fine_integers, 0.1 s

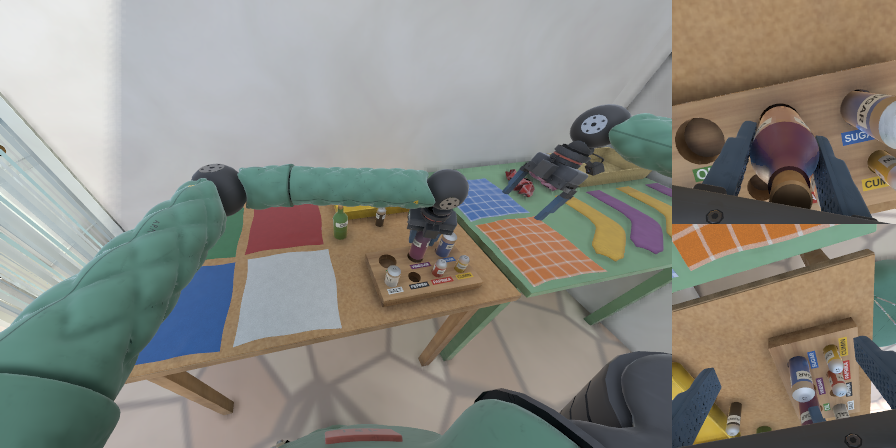R 522 -638 213, 2 29 -96, -100 5 0, 110. L 534 -364 110, 19 -9 -98, -42 -91 0, 46. Base. Head -12 42. Camera 142 -27 591, 72 -15 -68, -21 -98 -1
52241,-63800,21288,-20010,21136,2990,11000,53366,-36448,10999,30060,-6669,3112,4560,0,0,0,-2096,7339

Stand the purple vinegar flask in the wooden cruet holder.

52214,-63791,21303,-20010,21134,2984,11000,53401,-36452,10711,30053,-6666,3119,3966,-4,-8,-2,-2100,7338
